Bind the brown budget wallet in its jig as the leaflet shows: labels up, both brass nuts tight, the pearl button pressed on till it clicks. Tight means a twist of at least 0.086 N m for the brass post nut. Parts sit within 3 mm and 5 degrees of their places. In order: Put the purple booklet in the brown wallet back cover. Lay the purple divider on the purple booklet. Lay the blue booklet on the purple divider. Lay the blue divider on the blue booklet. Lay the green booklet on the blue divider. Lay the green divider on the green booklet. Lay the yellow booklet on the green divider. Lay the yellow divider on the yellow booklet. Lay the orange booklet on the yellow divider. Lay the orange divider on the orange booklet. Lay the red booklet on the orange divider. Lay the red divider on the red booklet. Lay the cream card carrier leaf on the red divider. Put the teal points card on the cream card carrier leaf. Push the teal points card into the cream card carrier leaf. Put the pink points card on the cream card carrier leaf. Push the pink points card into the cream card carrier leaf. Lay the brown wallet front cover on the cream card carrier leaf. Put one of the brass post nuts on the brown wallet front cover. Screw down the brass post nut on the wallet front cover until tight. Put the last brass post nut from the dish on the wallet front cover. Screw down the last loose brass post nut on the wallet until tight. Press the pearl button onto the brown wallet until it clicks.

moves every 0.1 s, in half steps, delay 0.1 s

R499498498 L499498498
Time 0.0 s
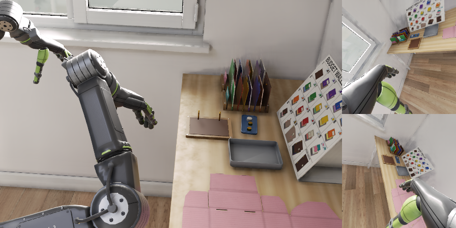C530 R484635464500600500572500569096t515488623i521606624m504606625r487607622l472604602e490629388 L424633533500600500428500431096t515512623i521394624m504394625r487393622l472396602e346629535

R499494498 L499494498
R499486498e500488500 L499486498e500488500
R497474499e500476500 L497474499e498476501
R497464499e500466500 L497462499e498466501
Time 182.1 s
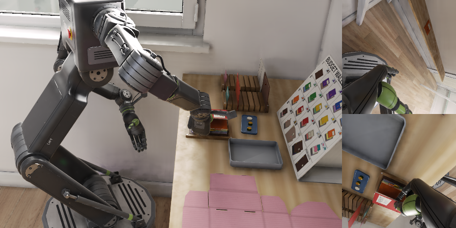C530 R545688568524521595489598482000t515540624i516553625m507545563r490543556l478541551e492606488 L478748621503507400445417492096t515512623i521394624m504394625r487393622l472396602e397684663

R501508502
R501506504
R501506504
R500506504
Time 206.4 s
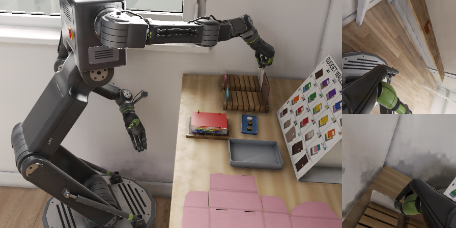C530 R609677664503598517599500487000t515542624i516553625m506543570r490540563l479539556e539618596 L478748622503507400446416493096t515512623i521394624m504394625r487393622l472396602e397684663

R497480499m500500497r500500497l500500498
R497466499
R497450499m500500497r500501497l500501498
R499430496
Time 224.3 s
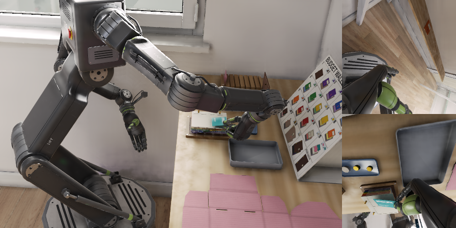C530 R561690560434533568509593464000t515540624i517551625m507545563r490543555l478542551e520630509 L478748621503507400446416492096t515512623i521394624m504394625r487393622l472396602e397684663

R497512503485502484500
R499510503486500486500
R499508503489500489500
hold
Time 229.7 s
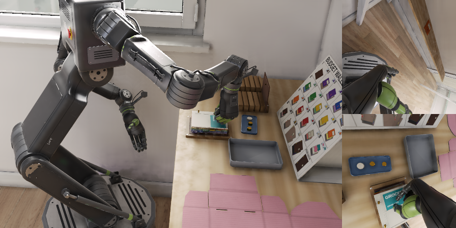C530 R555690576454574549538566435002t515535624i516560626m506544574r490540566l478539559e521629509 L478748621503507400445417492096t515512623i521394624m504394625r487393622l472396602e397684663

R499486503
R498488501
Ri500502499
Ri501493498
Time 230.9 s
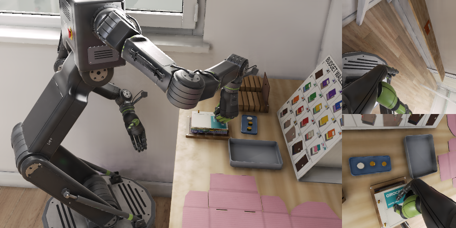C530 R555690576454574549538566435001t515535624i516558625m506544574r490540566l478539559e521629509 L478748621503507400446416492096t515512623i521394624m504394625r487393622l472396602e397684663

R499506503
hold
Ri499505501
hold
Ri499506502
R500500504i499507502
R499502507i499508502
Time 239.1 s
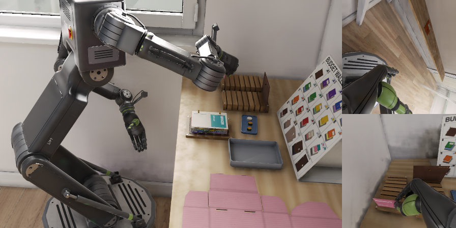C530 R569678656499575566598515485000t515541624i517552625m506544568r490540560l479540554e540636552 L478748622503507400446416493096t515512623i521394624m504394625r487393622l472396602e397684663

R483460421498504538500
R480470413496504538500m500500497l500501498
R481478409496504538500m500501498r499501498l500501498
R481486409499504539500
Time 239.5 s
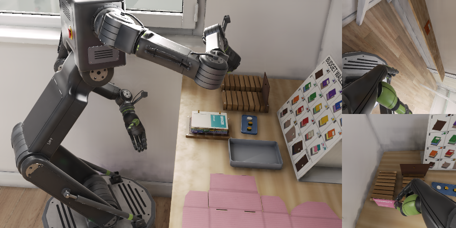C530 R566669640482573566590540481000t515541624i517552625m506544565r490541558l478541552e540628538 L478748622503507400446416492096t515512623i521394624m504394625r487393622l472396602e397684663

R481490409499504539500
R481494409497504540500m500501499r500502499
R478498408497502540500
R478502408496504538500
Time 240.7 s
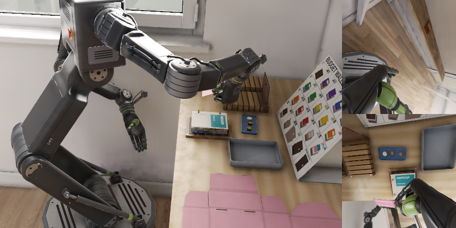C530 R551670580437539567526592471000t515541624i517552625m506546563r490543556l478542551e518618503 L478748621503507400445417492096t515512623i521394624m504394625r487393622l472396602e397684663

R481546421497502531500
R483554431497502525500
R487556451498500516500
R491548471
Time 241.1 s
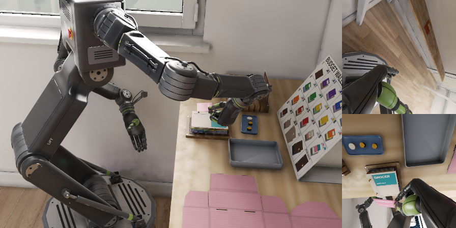C530 R546680562432525569503595469000t515541624i517552625m506546563r490543556l478542551e515619501 L478748621503507400446417492096t515512623i521394624m504394625r487393622l472396602e397684663

R495532487
R499518496
R499506503500500500500
hold
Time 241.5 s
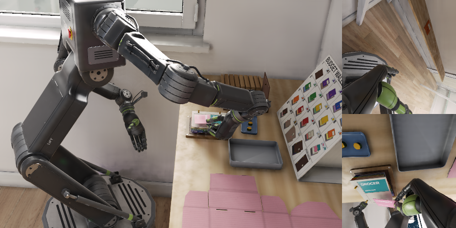C530 R545688558431523568500595469000t515541624i517552625m506546563r490543556l478542551e516621502 L478748621503507400445417492096t515512623i521394624m504394625r487393622l472396602e397684663

R501498502
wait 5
R500498504
hold
hold
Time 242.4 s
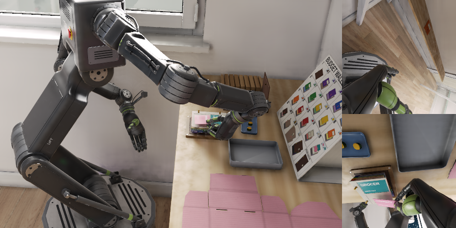C530 R545688558431523568500595469000t515541624i517552625m506546563r490543556l478542551e516621502 L478748621503507400446416492096t515512623i521394624m504394625r487393622l472396602e397684663

hold
R497502508498502494500
R495506515495504487500
R492508518493504481500
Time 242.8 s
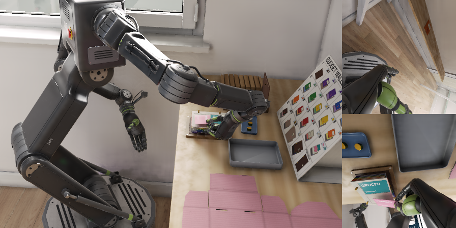C530 R545689560433527569504594467000t515541624i517552625m506546563r490543556l478542551e515620501 L478748621503507400446416492096t515512623i521394624m504394625r487393622l472396602e397684663

R491510516492502480500
R494514511488502481500
R498514505484502483500
R499512503484500487500
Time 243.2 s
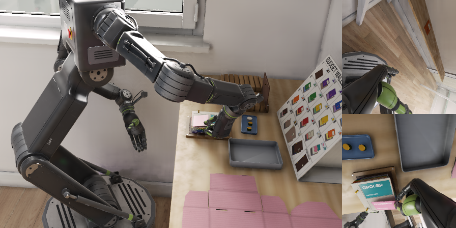C530 R544692562438542567517590459000t515541624i517552625m506546563r490543556l478542551e513618499 L478748621503507400445417492096t515512623i521394624m504394625r487393622l472396602e397684663

R499508503487500490500
R499504503493500494500
hold
hold
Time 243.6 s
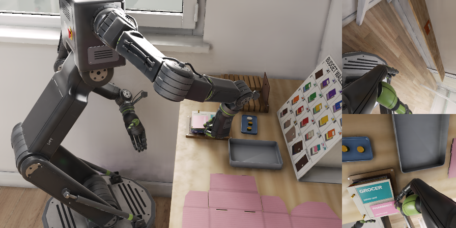C530 R544694562440548564521586454000t515541624i517553625m506546563r490543556l478542551e512618499 L478748621503507400445417492096t515512623i521394624m504394625r487393622l472396602e397684663

Rt502507498
Rt501503499i500497499
Rt500499500i500501500
Rt500497500i500502500
Rt500496500i500503500
hold
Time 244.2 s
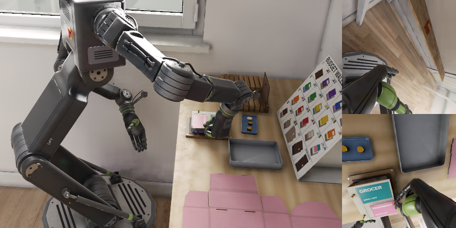C530 R544694562440548564521586454000t515540624i517555625m506546563r490543556l478542551e512618499 L478748621503507400445417492096t515512623i521394624m504394625r487393622l472396602e397684663

Rm500500501
Rt500498500i499502500m500501503r500499502l500499501
Ri499502500m500499505r500498506l501498505
R499498498497500499500m500498508r500498505l500498504
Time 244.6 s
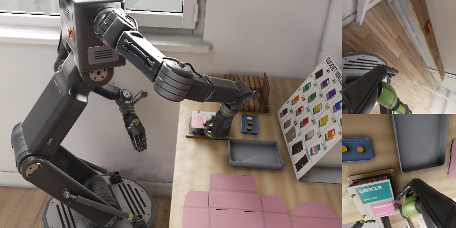C530 R544694562440548564521586454000t515537624i517557625m506546564r490543556l478542551e512618499 L478748621503507400445417492096t515512623i521394624m504394625r487393622l472396602e397684663

R499496492494500496500m500499505r500497505l501498504
R498492486490500491500m500501503r500498503l501498503
R498486484488500487500m500500502r500499503
R494478491483500483500m500500502l500500502
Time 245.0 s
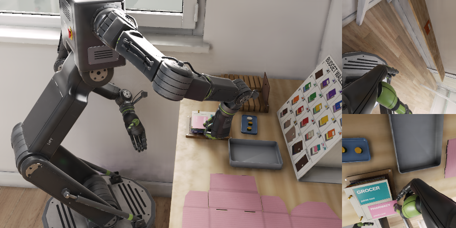C530 R544694560442553562524584451001t515536624i516558625m506545571r490539562l479538556e511616498 L478748621503507400446416492096t515512623i521394624m504394625r487393622l472396602e397684663

R493470505479500480500r500500502
R490472523480500482500m500500502r500501502
R486482536484500487500l500501501
R484492545490500491500m500499501
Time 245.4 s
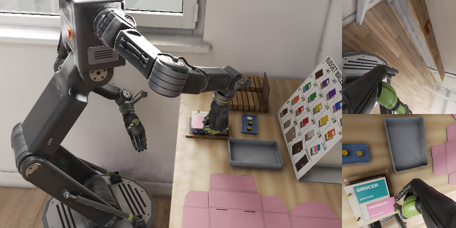C530 R543689560450568554534573440001t515536624i516559625m507545573r490539565l479538558e509613496 L478748621503507400445417492096t515512623i521394624m504394625r487393622l472396602e397684663

R483500548493500494500
R484506545496500495500
R487510538497500497500e522510517
R492512523
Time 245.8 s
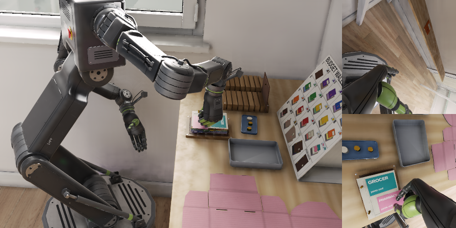C530 R540689570454574550538567436000t515536624i516558625m507544574r490540566l478539559e513617499 L478748622503507400446416492096t515512623i521394624m504394625r487393622l472396602e397684663

R496510512
R498508505i500502501
Ri499505501
Ri499507502
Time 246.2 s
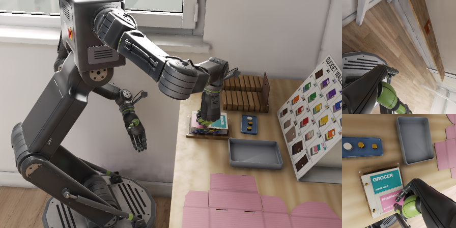C530 R539691573455574549538566435000t515536624i517554624m507544574r490540566l478539559e515618501 L478748621503507400445417492096t515512623i521394624m504394625r487393622l472396602e397684663

Ri499508502
Ri498509502
Ri498510503
Ri498511503
Ri498511503
Ri498512503
Ri498513503
hold
Ri498514503
Ri498515503
Ri498516503
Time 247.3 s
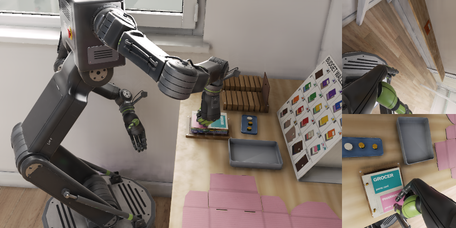C530 R539691573455574550538566436000t515536624i516555625m507544574r490540566l478539559e515618501 L478748621503507400445417492096t515512623i521394624m504394625r487393622l472396602e398684663

R499504503
R500504504i497517503
R504504509
R505504513i497517503
R507504517i497517502
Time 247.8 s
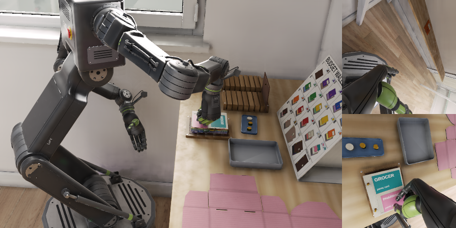C530 R539691574455574549538566436000t515536624i516557625m507544574r490540566l478539559e516618502 L478748621503507400445417492096t515512623i521394624m504394625r487393622l472396602e398684663

R507506517
R506506515i497517502
R505506513t500499501
R502502510
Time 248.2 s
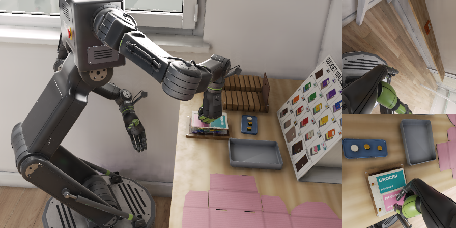C530 R541690576455574549538566436001t515536624i516559625m507544574r490540566l478539559e518620504 L478748621503507400445417492096t515512623i521394624m504394625r487393622l472396602e398684663

R500496506i498515503
R500492504
R501488502i498512502
Ri499509501
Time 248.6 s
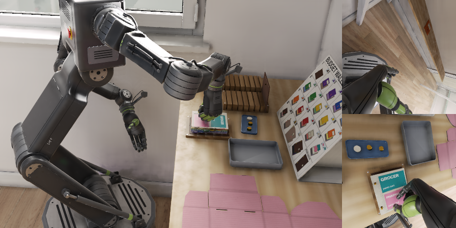C530 R541688578455574549538566435006t514535625i514567627m507544574r490540566l478539559e519620504 L478748622503507400445417492096t515512623i521394624m504394625r487393622l472396602e397684663

R500496500i499505501
Ri500501500
Ri500499500
Ri500497500
Ri501494499
Ri501492498
R496502501i501493498
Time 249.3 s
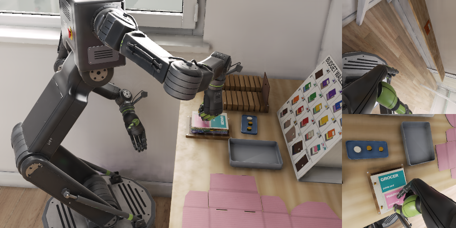C530 R541688577454574549538566435004t515534625i515564627m507544574r490540566l478539559e519620504 L478748621503507400446416492096t515512623i521394624m504394625r487393622l472396602e397684663

R493506499
R491508499
R494510502
R497510503
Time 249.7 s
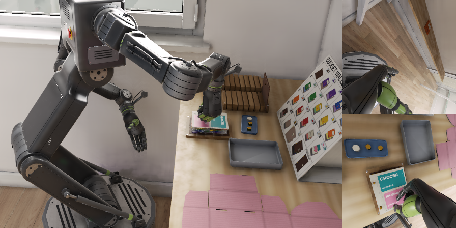C530 R540689577454574549538566436002t515534625i516559625m507544574r490540566l478539559e518620504 L478748621503507400446416492096t515512623i521394624m504394625r487393622l472396602e397684663

R497508503
hold
R499502503i499504501
hold
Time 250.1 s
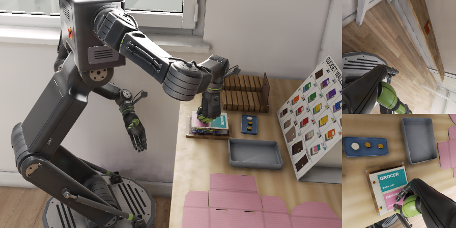C530 R539691577454574549538566436000t515535625i516555624m507544574r490540566l478539559e518620504 L478748621503507400445417492096t515512623i521394624m504394625r487393622l472396602e397684663

Ri499506502
hold
Ri499507502
R498502505i499508502
R496502510i499509502
R493502514
R491502516i498510503
R491504516i498510503
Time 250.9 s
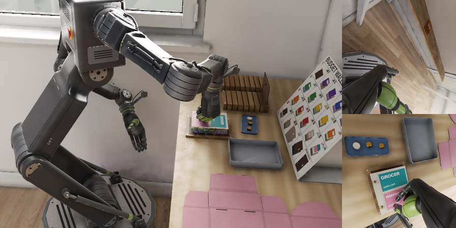C530 R539691578455574549538566435000t515535625i516556624m507544574r490540566l478539559e519621505 L478748621503507400445417492096t515512623i521394624m504394625r487393622l472396602e397684663

R493502514i498511503
R495496509
R496492506i498512502
R497486503
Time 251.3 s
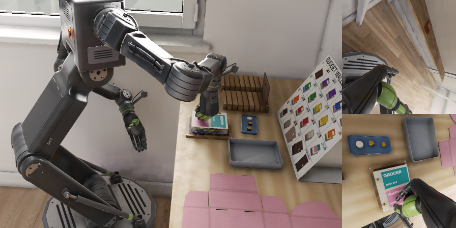C530 R538690581455574549538566435001t515535625i516558626m507544574r490540566l478539559e520621505 L478748621503507400445417492096t515512623i521394624m504394625r487393622l472396602e397684663

R498486501
hold
Ri501495499
Ri501492498
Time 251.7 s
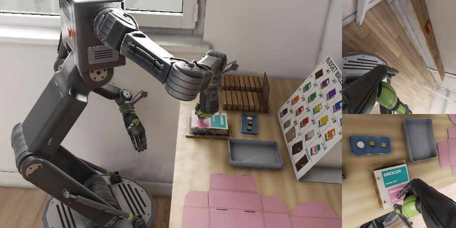C530 R538688581454574549538566435006t515535625i514567627m507544574r490540566l478539559e520621505 L478748621503507400446416492096t515512623i521394624m504394625r487393622l472396602e397684663

hold
hold
hold
R503500492i500499500
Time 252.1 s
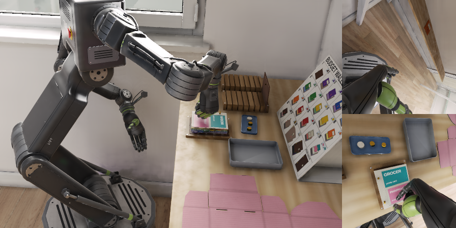C530 R538688581454574549538566436002t515534625i516560625m507544574r490540566l478539559e520621505 L478748621503507400446416492096t515512623i521394624m504394625r487393622l472396602e397684663

R507504484
R506508483
R504512488
R501512497
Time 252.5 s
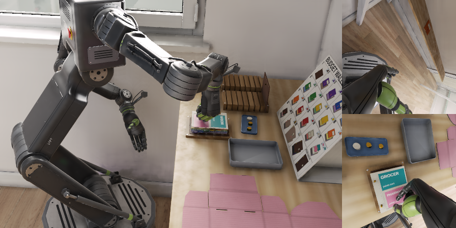C530 R539690577454574549538566436002t515535625i516559625m507544574r490540566l478539559e518620504 L478748621503507400446416492096t515512623i521394624m504394625r487393622l472396602e397684663

R501508502
hold
R499502503i499504501
Ri499506502
hold
Ri499507502
R500502504i499508502
R499502507i499509502
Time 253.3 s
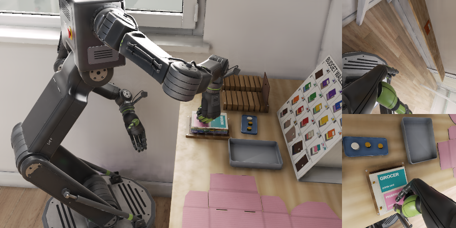C530 R539691577455574549538566436000t515535625i516555625m507544574r490540566l478539559e518620504 L478748621503507400445417492096t515512623i521394624m504394625r487393622l472396602e397684663

R498502512i498510502
R498502516i498510502
R499502518i498511503
R500502515i498511503
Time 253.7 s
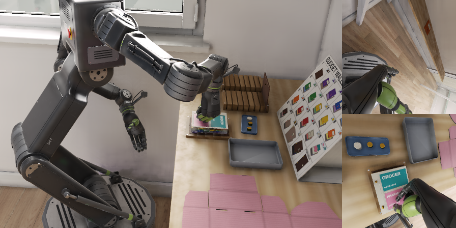C530 R539691580455574549538566436000t515535625i516557625m507544574r490540566l478539559e520621505 L478748621503507400445417492096t515512623i521394624m504394625r487393622l472396602e397684663

R498500512
R499496509
R499490507
R500486504i499509501
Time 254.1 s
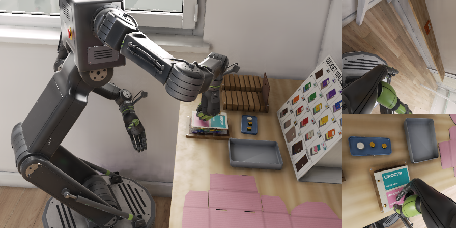C530 R539690581454574549538566436002t515535625i515560626m507544574r490540566l478539559e520622506 L478748621503507400445417492096t515512623i521394624m504394625r487393622l472396602e397684663

R499486503
Ri500501500
Ri501494499
Ri501493499
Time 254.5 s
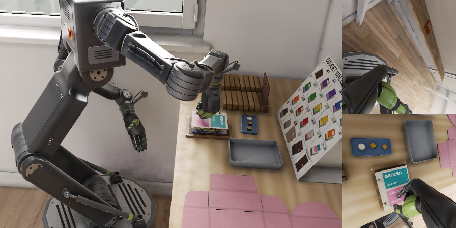C530 R539688581454574549538566435005t515535625i515565627m507544574r490540566l478539559e520621506 L478748621503507400446417492096t515512623i521394624m504394625r487393622l472396602e397684663

Ri501494499
hold
Rt500502500i500497500
R501488502499498498500
R504474505498494494500
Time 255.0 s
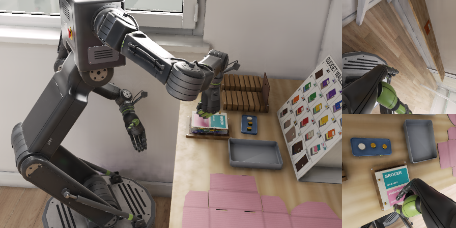C530 R539688581454574549538566436002t515535625i516559626m507544574r490540566l478539559e520621506 L478748621503507400446416492096t515512623i521394624m504394625r487393622l472396602e397684663

R511450511497488488500
R520428518497484482500
R535418527496480478500
R547422537495478476500
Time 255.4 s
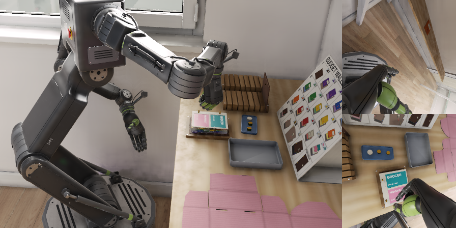C530 R543676583458580543551560439000t515536625i516557626m507544574r490540566l478539559e523619508 L478748621503507400445417492096t515512623i521394624m504394625r487393622l472396602e397684663

R560432547495476476500
R571446553495476476500e546492555
R577460557497476475500
R580470560497478475500
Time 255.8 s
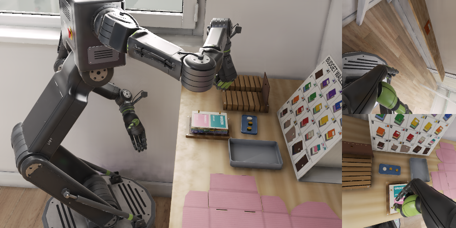C530 R555664591465587534569549446000t515536625i516557626m507544574r490540566l478539559e531618517 L478748622503507400446416492096t515512623i521394624m504394625r487393622l472396602e397684663

R580482560497478475500
R583490561496478474500
R583498561496478474500
R585504561496476474500
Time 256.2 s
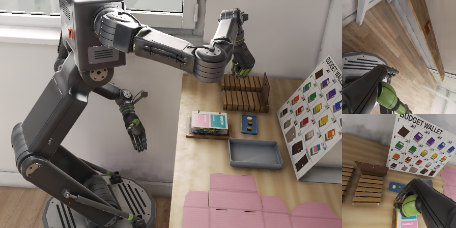C530 R576660605477594526586532460000t515536625i516557626m507544574r490540566l478539559e540618534 L478748622503507400446416492096t515512623i521394624m504394625r487393622l472396602e398684663

R585514561496476474500
R583520561496478474500
R577526557498480473500
R571530553498480475500
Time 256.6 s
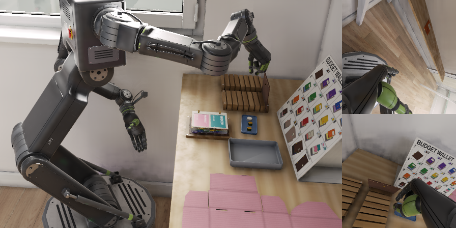C530 R593663617489597520595516473000t515536625i516557626m507544574r490540566l478539559e543619544 L478748622503507400446416492096t515512623i521394624m504394625r487393622l472396602e397684663

R557530540498482479500
R539522527498488486500
R519514514501494491500
R505506507
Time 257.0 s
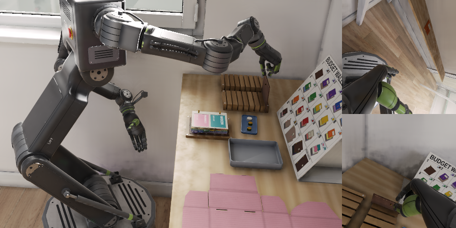C530 R607669625500599517599502486000t515536625i516557626m507544574r490540566l478539559e545621553 L478748622503507400446416492096t515512623i521394624m504394625r487393622l472396602e397684663

hold
R497498499499500498500
hold
hold
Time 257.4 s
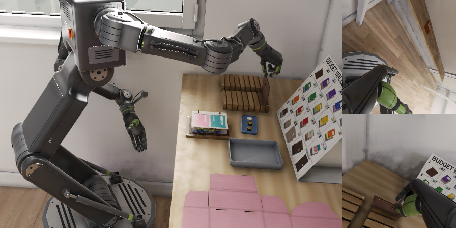C530 R607670626502599517599500487000t515536625i516557626m507544574r490540566l478539559e545622554 L478748622503507400446416492096t515512623i521394624m504394625r487393622l472396602e397684663

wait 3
R496498500
hold
R497498499
hold
hold
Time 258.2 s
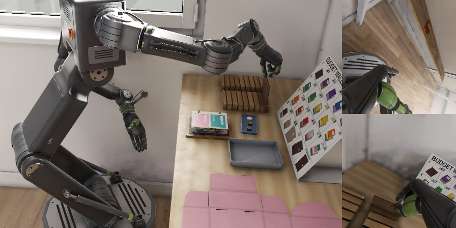C530 R607670626502599517599500487000t515536625i516557626m507544574r490540566l478539559e545622553 L478748622503507400446416492096t515512623i521394624m504394625r487393622l472396602e398684663

R497502497
R495510493
R493516494
R495516498
R497516499
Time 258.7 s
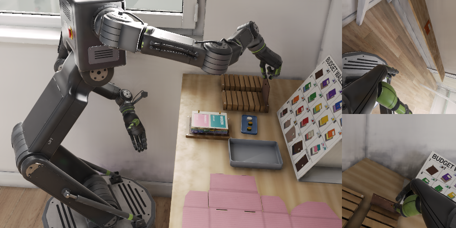C530 R607673625502599517599500487000t515536625i516557626m507544574r490540566l478539559e544623552 L478748622503507400446416492096t515512623i521394624m504394625r487393622l472396602e398684663

R498516501
R496512501
R498506501
hold
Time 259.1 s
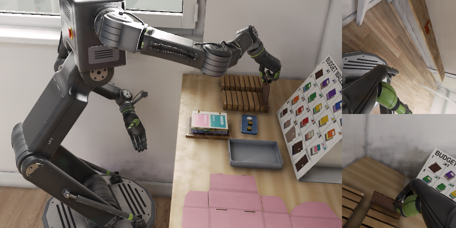C530 R607676625502599517599500487000t515536625i516557626m507544574r490540566l478539559e544624552 L478748622503507400446416492096t515512623i521394624m504394625r487393622l472396602e398684663

hold
hold
Rt500507500i501494500
hold
Rt501504499i501495499
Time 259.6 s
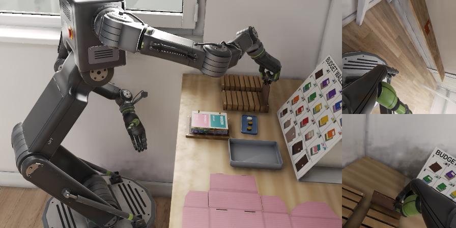C530 R607676625502599517599500487000t515539625i516556627m507544574r490540566l478539559e544625552 L478748622503507400446416492096t515512623i521394624m504394625r487393622l472396602e398684663

Rt501508497i501491497m500500499r500500499
R498494501t502514494i502488495m500500497r500500497l501500497
R496488501t502518493i502489495
R496474501m500500497r500500497
